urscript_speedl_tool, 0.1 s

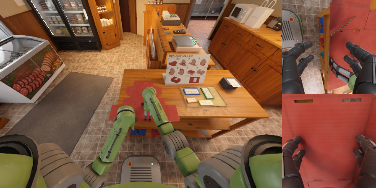R 55 728 380, 0 100 0, -1 0 -100, 120, tips 19 -68 146, 18 68 147, -18 68 147, -18 -69 146. L -68 641 266, 1 95 31, 1 -31 95, 74, tips 18 45 147, 18 -45 147, -18 -45 147, -18 45 147. Base. Head 0 52. Camera 1603, 0 78 62, 100 0 0

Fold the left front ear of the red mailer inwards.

speedl(in_tool([0.000, 0.000, 0.000, 0.00, 0.00, 0.00]), a=5) # right
rq_move(43) # right
set_thumb([0.000, 0.000, 0.000]) # right
set_index([0.000, 0.000, 0.000]) # right
set_middle([0.000, -0.010, 0.005]) # right
set_ring([0.000, 0.000, 0.000]) # right
speedl(in_tool([0.181, -0.003, 0.010, 0.20, 0.01, -0.36]), a=5) # left
rq_move(105) # left
set_thumb([0.000, 0.000, 0.000]) # left
set_index([0.000, 0.000, 0.000]) # left
set_middle([0.000, 0.000, 0.000]) # left
set_ring([0.000, 0.000, 0.000]) # left
set_base([0.000, 0.000, 0.00])
set_head([0.00, 0.00])
